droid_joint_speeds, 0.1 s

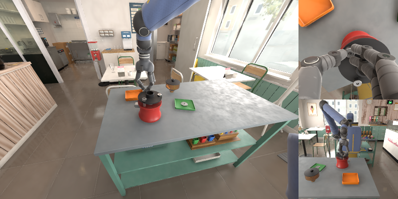R joints 146 13 -139 106 -45 44 -66, 724 -58 1030, 0 0 -100, -46 -89 0, 7, tips 0 -15 176, 15 15 177, -15 14 177. Torso joints 502. Camera 143 -14 1336, 82 -10 -57, -12 -99 0

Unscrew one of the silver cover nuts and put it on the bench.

[0.12, -0.14, -0.23, 0.02, 0.36, 0.11, -1.77, 1.00, 0.000, 0.000, 0.000, 0.000, 0.000, 0.000, 0.000, 0.000, 0.000, 0.000]
